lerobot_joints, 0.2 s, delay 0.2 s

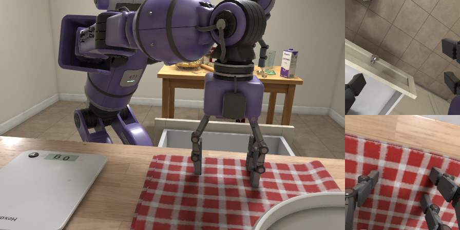R joints 131 49 -87 29 102 -95 54, 811 -254 929, 0 1 -100, 71 71 1, 85. L joints 142 90 -78 121 -64 99 -116, 482 197 1017, 0 0 -100, 0 100 0, 128. Torso joints 273. Camera 1119 -637 1191, -73 60 -33, 63 77 3
{"right_j1.pos": 131.3, "right_j2.pos": 48.7, "right_j3.pos": -87.2, "right_j4.pos": 29.4, "right_j5.pos": 101.5, "right_j6.pos": -95.4, "right_j7.pos": 54.3, "right_grip.pos": 66, "left_j1.pos": 142.1, "left_j2.pos": 90.5, "left_j3.pos": -78.2, "left_j4.pos": 120.8, "left_j5.pos": -63.5, "left_j6.pos": 98.8, "left_j7.pos": -116.5, "left_grip.pos": 100, "t1.pos": 273.2}

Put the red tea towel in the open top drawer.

{"right_j1.pos": 131.4, "right_j2.pos": 48.0, "right_j3.pos": -87.2, "right_j4.pos": 28.2, "right_j5.pos": 101.1, "right_j6.pos": -96.0, "right_j7.pos": 53.8, "right_grip.pos": 66, "left_j1.pos": 142.1, "left_j2.pos": 90.4, "left_j3.pos": -78.2, "left_j4.pos": 120.7, "left_j5.pos": -63.6, "left_j6.pos": 98.8, "left_j7.pos": -116.5, "left_grip.pos": 100, "t1.pos": 272.9}
